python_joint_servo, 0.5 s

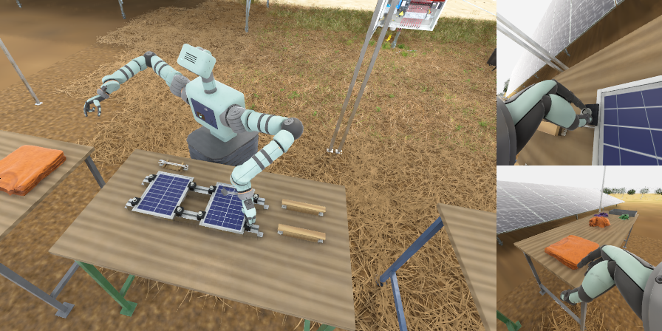R joints 121 118 -119 111 -112 32 -100, 517 -471 191, 49 50 -71, 71 -70 -1, 35, tips 13 7 105, 13 71 105, 5 36 62. L joints 86 118 -99 119 -149 80 -99, 378 574 77, 1 5 -100, -36 -93 -5, 6, tips 14 -26 105, 14 -51 106, 5 -37 53. Torso joints 206. Base. Camera 821 941 966, -54 -47 -70, -67 74 3
right.servo_j([2.104, 2.065, -2.085, 1.937, -1.957, 0.550, -1.749])
right.gripper.move(0.035)
right.move_thumb(0.013, 0.007, 0.105)
right.move_index(0.013, 0.071, 0.105)
right.move_middle(0.005, 0.036, 0.062)
left.servo_j([1.507, 2.055, -1.734, 2.083, -2.593, 1.393, -1.723])
left.gripper.move(0.006)
left.move_thumb(0.014, -0.026, 0.105)
left.move_index(0.014, -0.051, 0.106)
left.move_middle(0.005, -0.037, 0.053)
torso.move(0.206)
base.move(0.000, 0.000, 0.000)

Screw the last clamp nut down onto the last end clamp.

right.move_index(0.013, 0.072, 0.105)
right.move_middle(0.005, 0.037, 0.062)
left.servo_j([1.507, 2.056, -1.734, 2.083, -2.592, 1.394, -1.724])
left.gripper.move(0.012)
left.move_thumb(0.013, -0.022, 0.105)
left.move_index(0.013, -0.057, 0.105)
left.move_middle(0.005, -0.037, 0.059)
